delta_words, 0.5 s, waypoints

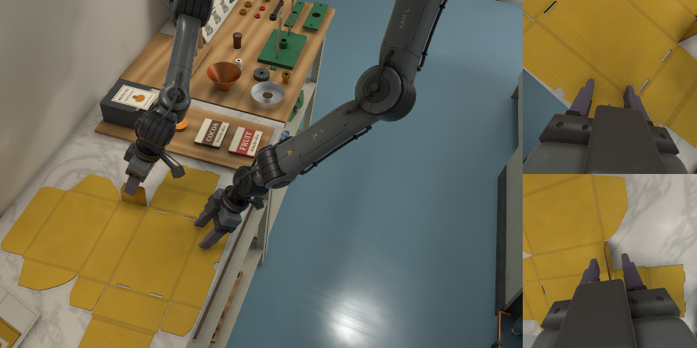R -271 1002 825, -37 93 0, 25 11 96, 42. L -91 1058 716, -55 82 -15, -26 0 96, 56. Base. Camera 1078, 4 75 66, 100 -5 0

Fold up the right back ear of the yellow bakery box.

R down 26 near 1 tipaway 0 L right 2 down 10 away 4 tipright 1 open 1 B500500500
